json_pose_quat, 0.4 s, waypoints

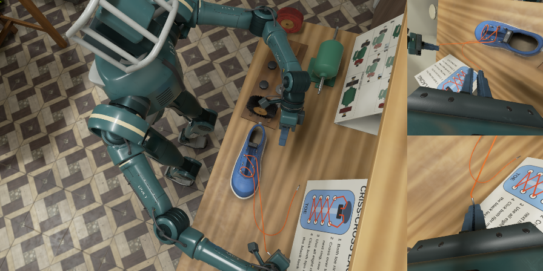R 595 -417 136, 10 31 -95, 44 84 32, 2. L 518 -57 235, 6 -61 -79, -7 79 -61, 10. Base. Camera 471 -415 1252, -19 28 -94, 94 32 -10
{"right": {"position": [0.595, -0.417, 0.136], "rotation": [0.014, 0.233, 0.958, 0.164], "gripper": 0.002}, "left": {"position": [0.518, -0.057, 0.235], "rotation": [0.019, -0.041, 0.946, -0.321], "gripper": 0.010}, "base": [0.000, 0.000, 0.000]}

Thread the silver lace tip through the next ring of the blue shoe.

{"right": {"position": [0.590, -0.407, 0.133], "rotation": [0.010, 0.257, 0.952, 0.164], "gripper": 0.000}, "left": {"position": [0.518, -0.057, 0.236], "rotation": [0.018, -0.042, 0.946, -0.321]}}
